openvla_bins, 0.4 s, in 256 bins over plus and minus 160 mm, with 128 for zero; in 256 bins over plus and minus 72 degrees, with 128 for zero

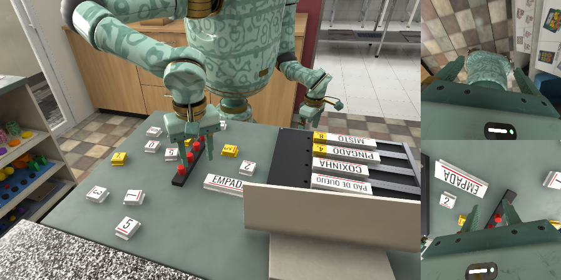R -31 42 598, 7 81 58, -94 25 -22, 50. L 384 -35 1002, 5 81 59, -70 45 -55, 110. Base. Camera 1312, -6 -81 -58

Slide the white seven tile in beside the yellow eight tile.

52 149 108 130 148 144 115 128 128 128 128 128 128 255 128 128 128
